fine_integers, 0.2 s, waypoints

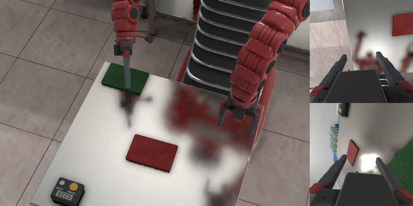R 538 -253 92, 74 31 -59, -55 -23 -81, 80. L 646 132 190, 0 0 -100, 0 -100 0, 80. Camera 1500 168 1463, -55 -18 -82, -33 94 1
53821,-25313,9205,-19009,12674,-6446,8000,64573,13175,19048,-31411,-2,64,8000

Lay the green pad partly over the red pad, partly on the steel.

48767,-29291,7071,-18919,12748,-6554,8000,64621,13160,19034,-31408,0,63,8000
